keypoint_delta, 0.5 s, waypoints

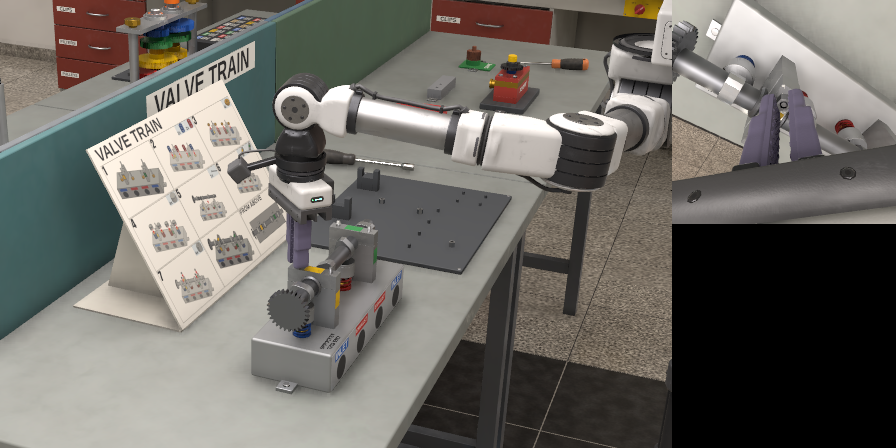R -32 654 1417, 0 100 0, -43 -1 90, 10. Base. Camera 1671, 1 39 92, 100 -3 0

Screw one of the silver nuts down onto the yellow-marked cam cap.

R500500500506500487493500514 B500500500
